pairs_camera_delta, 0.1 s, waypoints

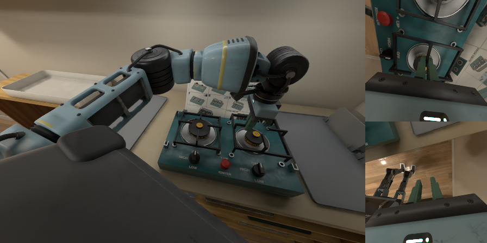R 424 207 147, -1 69 72, 98 16 -13, 23. L 233 16 433, 0 69 72, 21 -71 67, 6. Base. Head 35 46. Camera 470, 0 -69 -72

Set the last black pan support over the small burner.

R: position x=+0 y=-1 z=+0 | L: position x=+0 y=+13 z=+10 rotation rx=-0.1 ry=-0.4 rz=+0.3 grip=-6 | base forward=+0 left=+0 turn_left=+0.0 | head pan=-0.2 tilt=+0.0
